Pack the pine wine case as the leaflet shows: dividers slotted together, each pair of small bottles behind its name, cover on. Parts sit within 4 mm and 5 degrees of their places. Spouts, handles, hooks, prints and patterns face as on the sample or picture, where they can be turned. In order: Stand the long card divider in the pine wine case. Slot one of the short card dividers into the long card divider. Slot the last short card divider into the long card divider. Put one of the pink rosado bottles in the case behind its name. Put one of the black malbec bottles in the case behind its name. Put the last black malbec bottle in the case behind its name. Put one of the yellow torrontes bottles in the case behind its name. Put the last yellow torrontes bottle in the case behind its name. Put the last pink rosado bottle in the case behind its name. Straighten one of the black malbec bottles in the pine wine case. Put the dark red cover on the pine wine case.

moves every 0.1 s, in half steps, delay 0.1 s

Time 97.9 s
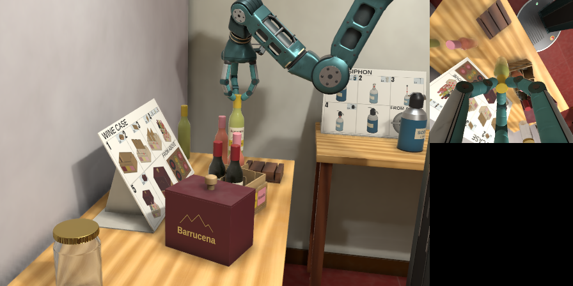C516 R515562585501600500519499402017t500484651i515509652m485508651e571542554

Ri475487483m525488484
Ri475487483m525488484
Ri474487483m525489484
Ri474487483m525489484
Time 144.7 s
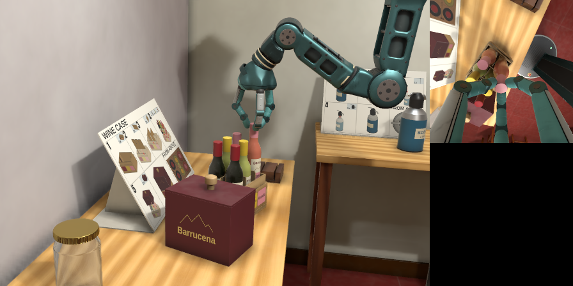C516 R525577554499600500592501461017t500482651i515508650m486508650e601548542

R500526500
R500512500
hold
hold
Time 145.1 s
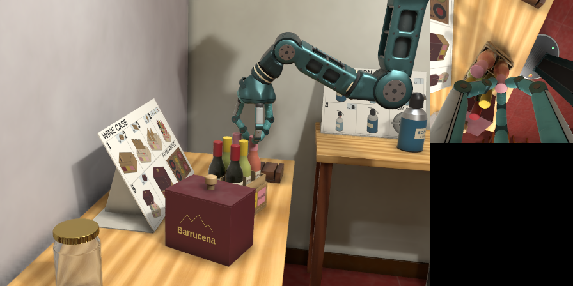C516 R525584554499600500592501460017t500482651i515508650m486508650e604548542

R500500500t500513494i483490490m517491490
Rt500504498i494497497m506497497
Rt500499500i501500500m499500500
Rt500499500
R500498500t500499500i501500500m499500500
R500490500
R500476500
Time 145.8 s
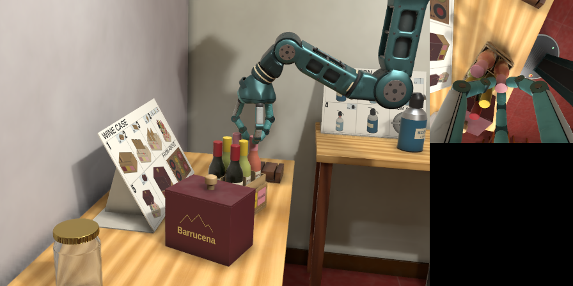C516 R525584554499600500592501460021t500480651i516509651m484509651e604548542

R498460499500502500500
R493450496500504500500t500501500
R476460485500506500500t500499500i502501500m498501500
R457480475500508500500t500498501i503501501m497502501
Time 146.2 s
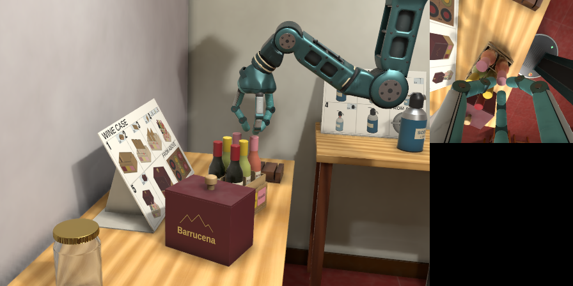C516 R524576553499600500591501459021t500480651i516509651m484509651e600548542

R437500465501510498500t500497501
R424512456499512497500i502501501m497502501
R427514457498510499500t500498501
R439512466500508500500i501501501
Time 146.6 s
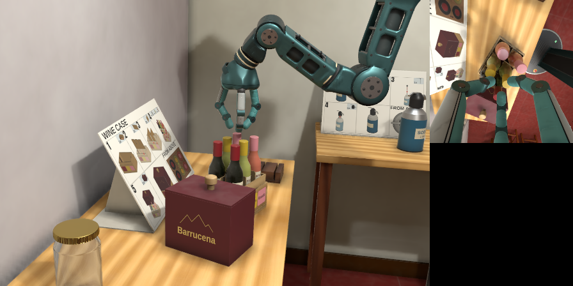C516 R512574546500600500588500452027t500478652i519511652m481511652e587545541

R460508477500506500500
R478504486
R489502494499502502500
hold
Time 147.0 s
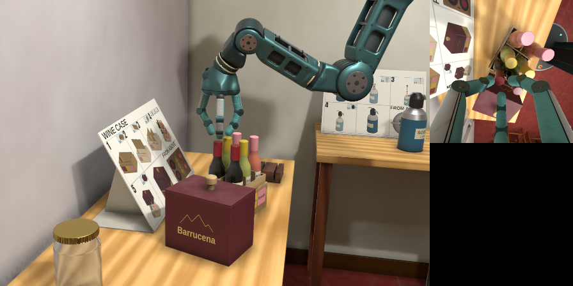C516 R502576540501600500585500448030t500477653i520512653m480512652e578543538

hold
hold
R502514501
R502528501
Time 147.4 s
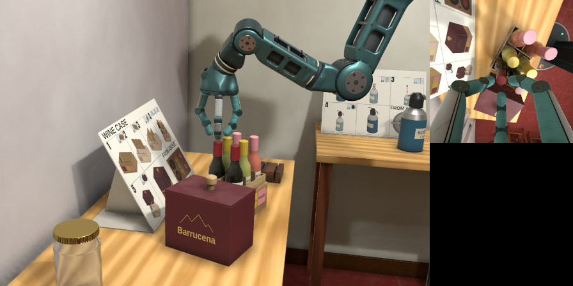C516 R501577540500600500585500448030t500477653i520512653m480512652e578543538

R500532500
R500530500
R500518500
R500506500
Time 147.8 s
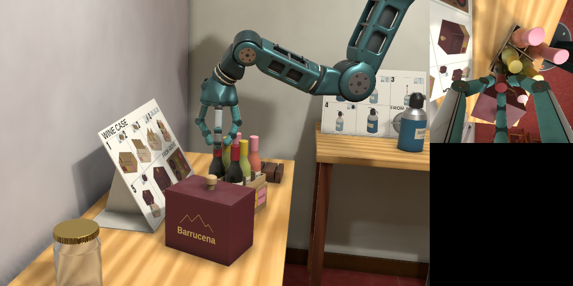C516 R502583540500600500585500448030t500477653i520512653m480512652e579543539

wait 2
Rt500503500i497498500m501499501
Rt500505500i495497500m503498501
Rt500505500m504498500
Rt500505500i495497500m505497500
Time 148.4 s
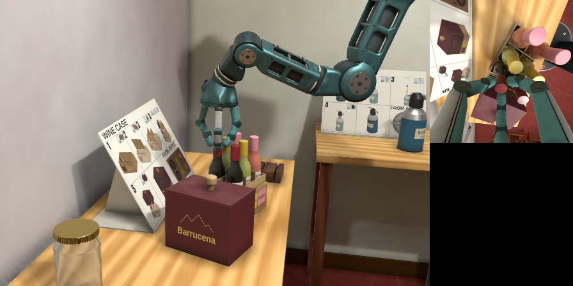C516 R501584540500600500585500448024t500480653i517510653m481511653e580543539

Rt500502500i498499500
Rt500506497i491495495m508495496
Rt500512494i485491491m515492492
Rt500513493i483490490m516491490
hold
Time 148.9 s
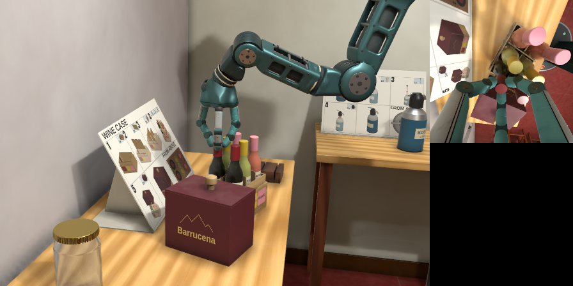C516 R502584540500600500585500448018t500483652i515509652m484509652e580543539

R500494500t500513493i483490490m516491490
R500492500i482490489m517490490
R496492498t500514493
R496496495
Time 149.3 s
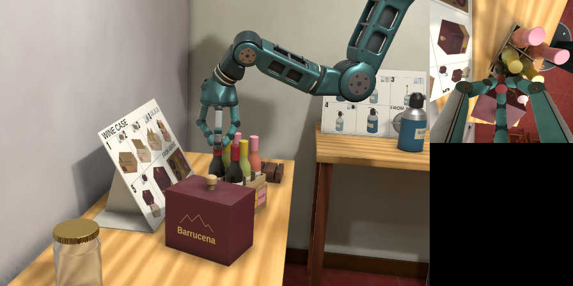C516 R501583540500600500585500448017t500483652i514508652m485509652e580543539

R497500496t500515493i481489488m519489489
R498504499t500517492i478487486m521488487
R500504500t500519490i476486484m523487485
Rt500520489i475485482m524486483
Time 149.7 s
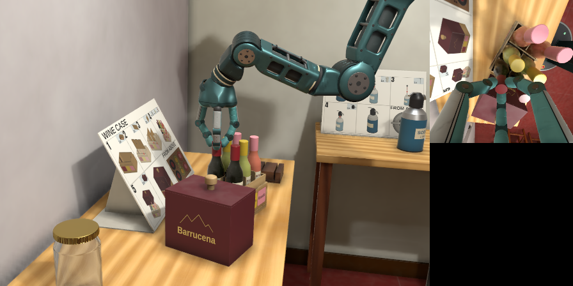C516 R501584539500600500585500448017t500483652i514508652m485509652e579543538

Ri475485483
hold
Rt500515492i481489488m519489488
Rt500505498i493496497m507496497
Rt500499500i501500500m499500500
Rt500499500
Rt500498500i501501500m499501500
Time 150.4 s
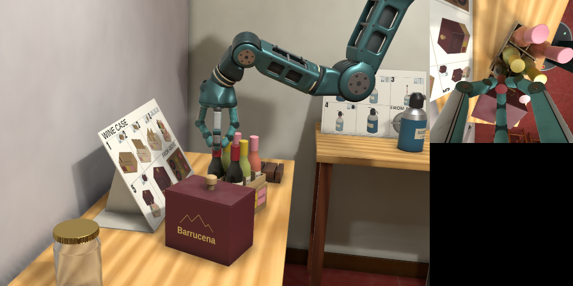C516 R501584539500600500585500448020t500482652i516509653m483510652e579543538

Rt500498499i501501499m499501499
Rt500497499i503501499m498501499
Rm498501500
Rt500499500i502501500
hold
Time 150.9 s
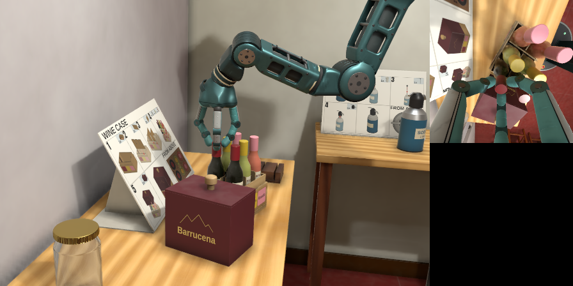C516 R501584539500600500585500448026t500478651i518510652m481511652e579543538

R500498500t500499501i501501501
R500490500500498500500
R500478500500496500500
R501464498500492500500t500499500m499500500
R501454494500486500500i501500500
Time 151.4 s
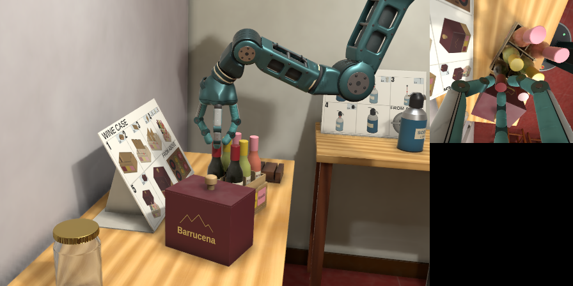C516 R501581539500600500586500449028t500477652i519511652m481511652e579543538

R497464480500480500500
R496484464500476500500
R496504444500470500500
R492516428500466500500
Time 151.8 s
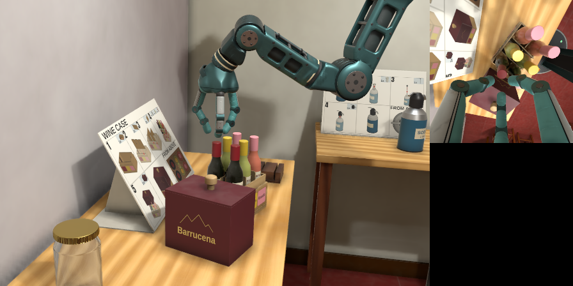C516 R501574535500600500592500461030t500477652i520511653m480512652e577542537

R492524421500464500500
R493528419500464500500
R493530419500464500500
R494528422499466502500
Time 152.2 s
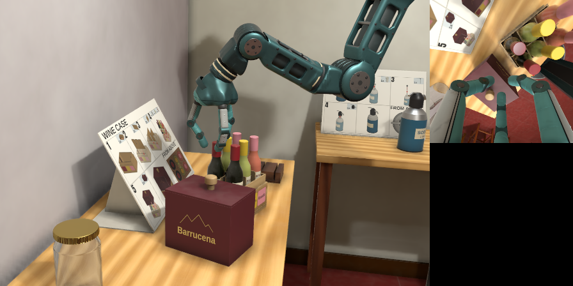C516 R499579518500600501599500487030t500477652i520512653m480512652e577542533

R494524434497472501500
R496520448498478499500
R497512467500486500500
R499506481499492502500
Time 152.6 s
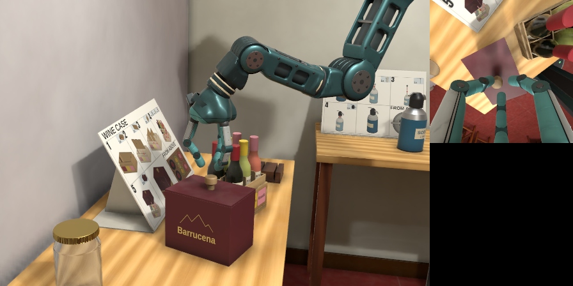C516 R498585503500600501600500510030t500477652i520512653m480512652e575541529

R500504491
hold
R500500500
hold
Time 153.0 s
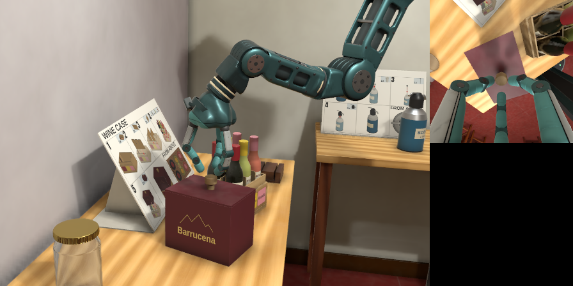C516 R498586501499600500599501513030t500477652i520512653m480512652e575541529

hold
R499510502500496500500t500495500i505503500m495503500
R499522502500492500500
R499532502499492497500
R499534502499494497500
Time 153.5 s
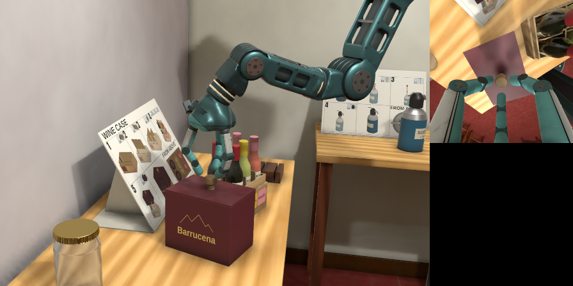C516 R498588501500600500599500516037t500473652i523513652m477513652e575541529

R498520499500496500500
R500506500
hold
hold
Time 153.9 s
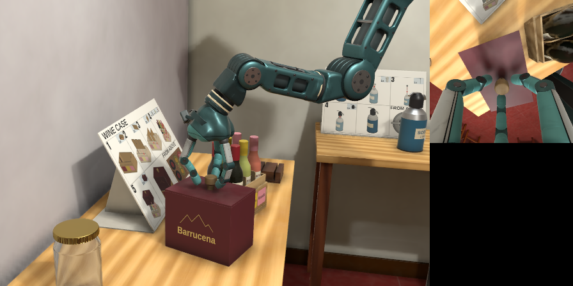C516 R497593501501600500598499519041t500472652i525514653m475514652e575541529

Rt500502500i497498500m502499500
Rt500508500i493496500m507496500
Rt500511500i489494500m510494500
Rt500506500i495497500m505497500
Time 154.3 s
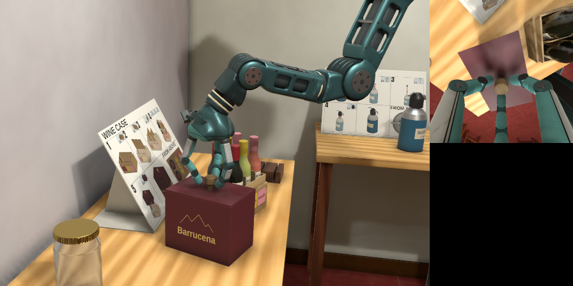C516 R498592501500600500598500519032t500476652i521512653m478513652e575541529

Rt500506498i491495497m508495497
Rt500512494i484491490m516491491
Rt500519489i475486483m525486484
Rt500520489i475486483m525486483
Rt500519490i476486484m524486484
R500488500
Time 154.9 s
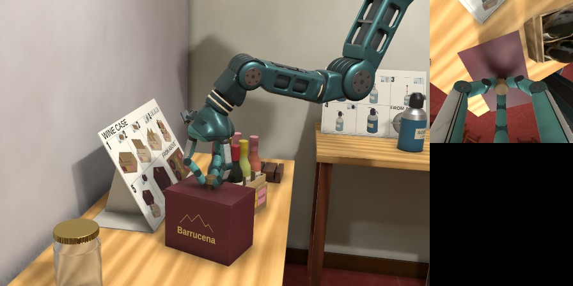C516 R498593501501600500598499519020t500482651i516509651m484509651e575541529

R500476500
R496456503500506500500
R493438505500512500500
R487420511500520500500
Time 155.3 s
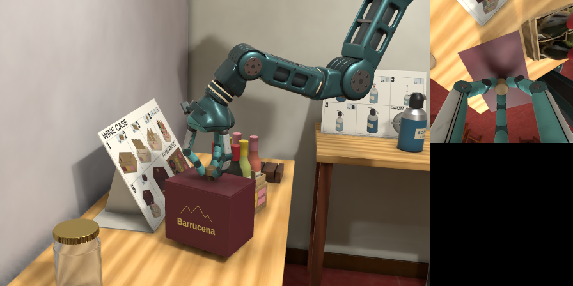C516 R497586501500600500599500516020t500482651i516509651m484509651e575541529

R483412516500528500500
R479406518500534500500
R476406519500534500500
R476406519500534500500
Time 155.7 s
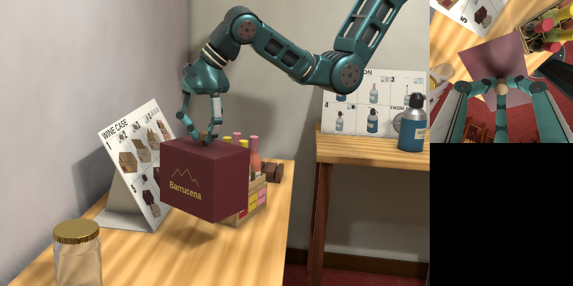C516 R493566505500600500600500494020t500482651i516509651m484509651e568537527

R478406520501534498500
R479410518501532498500
R479416518500530500500
R483428516500526500500
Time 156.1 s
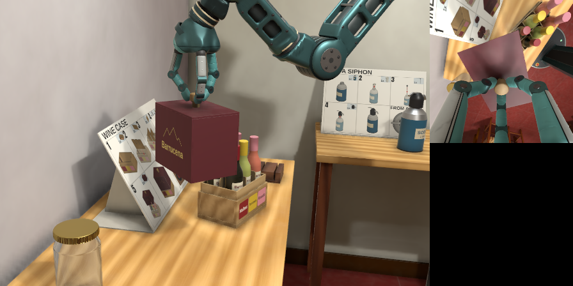C516 R488546509500600499595500469020t500482651i516509651m484509651e556529523

R487442511501520498500
R492462507501512498500
R495476504502508501500
R498488504
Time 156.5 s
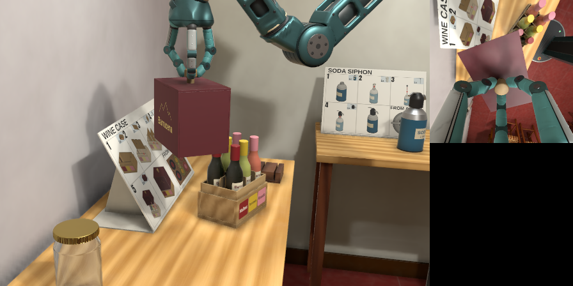C516 R485536511501600499590499457020t500482651i516509651m484509651e548521521

R498496499500500500500
R500500500
hold
B499500499
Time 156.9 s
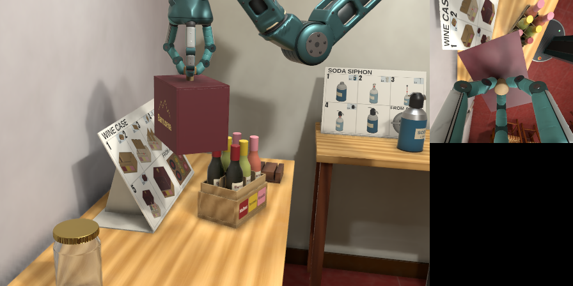C516 R485535511500600500590500456020t500482651i516509651m484509651e548521521

B493500491
B483500477
R504496500 B471501460
R509494500 B460502446
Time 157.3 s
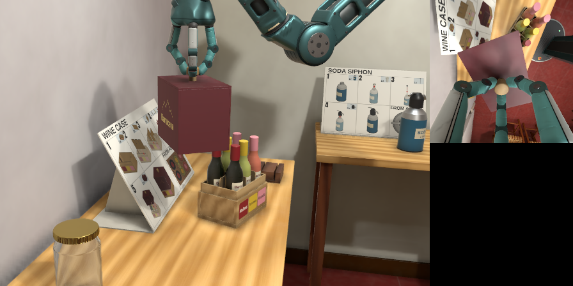C516 R488536516501600500588499452020t500482651i516509651m484509651e550521522

B453503437
R510494498 B450503434
B449503433
B451503436
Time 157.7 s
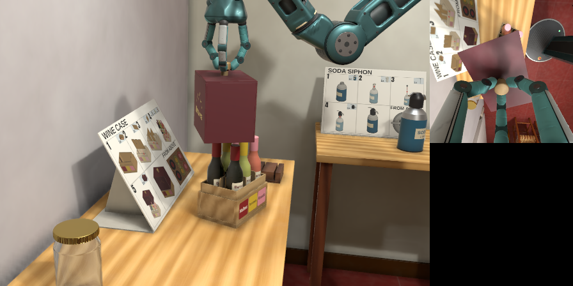C516 R507534533500600500577500436020t500482651i516509651m484509651e566521527

B457502443
B466502455
B476501468
B489501486
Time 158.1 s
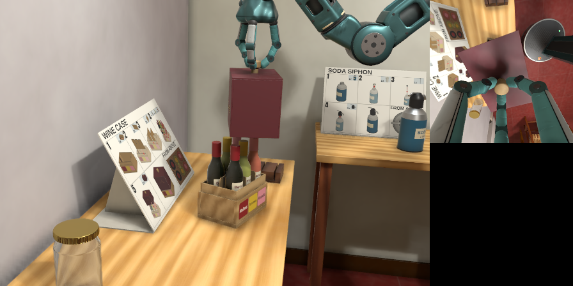C516 R524534544500600500565500424020t500482651i516509651m484509651e583521528

R493502501
hold
hold
hold
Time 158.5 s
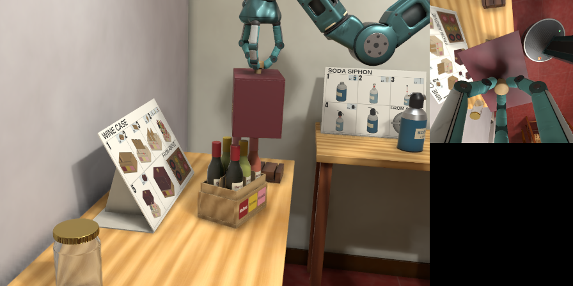C516 R524535544500600500565500424020t500482651i516509651m484509651e585521528

hold
R505496498
hold
hold
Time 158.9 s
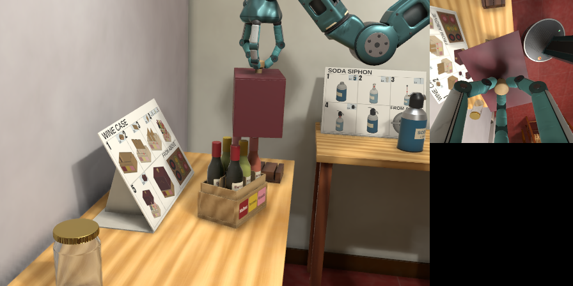C516 R525535544500600500565500424020t500482651i516509651m484509651e585521528

hold
R497500501500504500500
R496500500500508500500
R490500502500516500500i477485485m523485485
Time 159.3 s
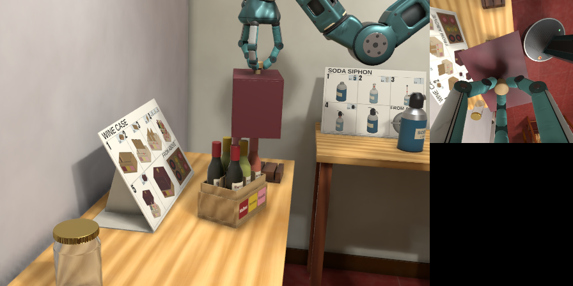C516 R524535545500600500563500422020t500482651i516509651m484509651e585520528

R482504504500526500500
R475508505500532500500
R472508506500536500500i477485484m523485484
R472508506502536501500i477485484m523485484
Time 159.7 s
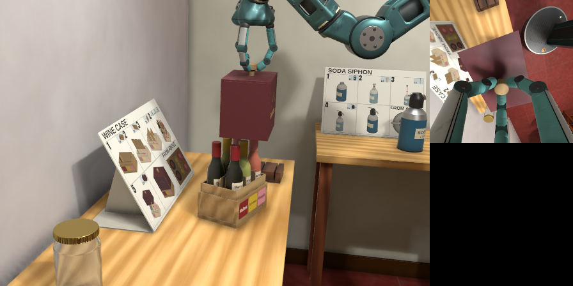C516 R519537545501600499546499411020t500482651i516509651m484509651e582517527

R475506505502536501500i477485485m523485485
R479504505500530500500i477485485m523485485
R484504505500524500500i477485485m523485485
R489504503500516500500i477485485m523485485
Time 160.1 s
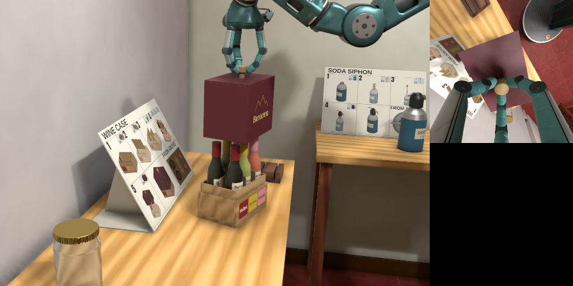C516 R514538546501600500523500403020t500482651i516509651m484509651e577511527

R493500501499510502500i477485485m523485485
Ri477485485m523485485
R500498500i477485485m523485485
Ri477485485m523485485
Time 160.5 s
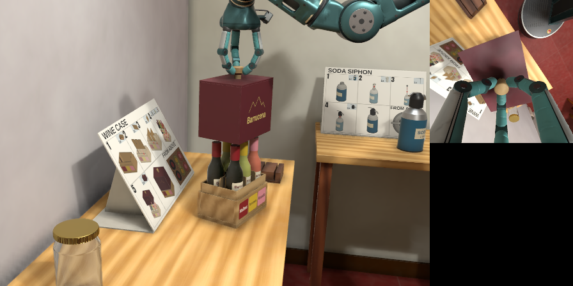C516 R513539547500600499516499401020t500482651i516509651m484509651e576508527

Ri477485485m523485485
Ri477485485m523485485
Ri477485485m523485485
Ri477485485m523485485
Ri477485485m523485485
Ri477485485m523485485
R503506499i477485485m523485485
R503514499501502498500i477485485m523485485
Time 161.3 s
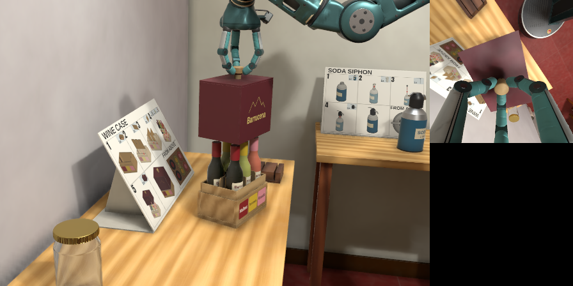C516 R513539547500600499516499401020t500482651i516509651m484509651e576508527

R502528501i477485485m523485485
R502538501i477485485m523485485
R502546501i477485485m523485485
R500550500i477485485m523485485
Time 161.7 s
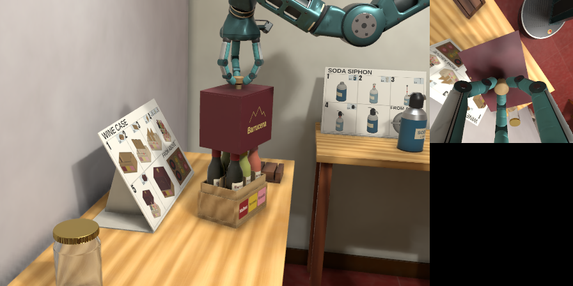C516 R513546547501600500515500401020t500482651i516509651m484509651e577511527

R500558500i477485485m523485485
R501566498i477485485m523485485
R501562498i477485485m523485485
R500554500i477485485m523485485
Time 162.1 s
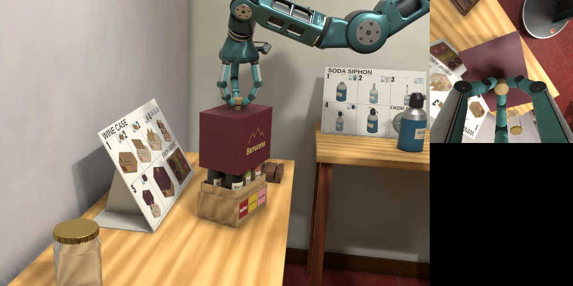C516 R513560547501600500515500401020t500482651i516509651m484509651e580514527

R500540500i477485485m523485485
R502524501i477485485m523485485
R502510501i477485485m523485485
Ri477485485m523485485
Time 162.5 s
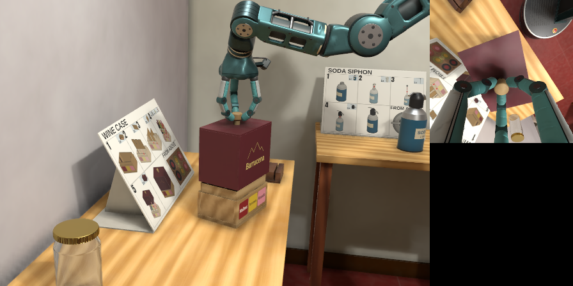C516 R513568547501600500516500401020t500482651i516509651m484509651e581516526

Ri477485485m523485485
Ri477485485m523485485
Ri477485485m523485485
Ri477485485m523485485
Ri477485485m523485485
Ri477485485m523485485
Ri477485485m523484485
R500502500501498503500i477485485m523484485
R498508499i477485485m523484485
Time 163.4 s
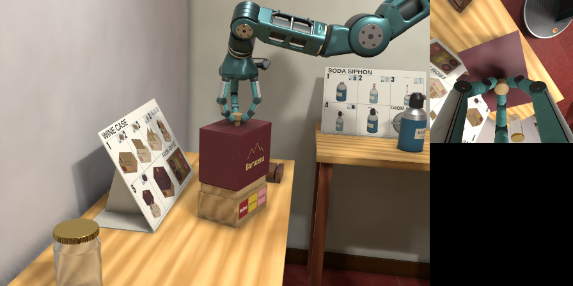C516 R513568547500600500516500401020t500482651i516509651m484509651e581516527

R500510500i477485485m523484485
R500508500i477485484m523484484
R500510500i477485484m523484484
R500510500i477485485m523484485
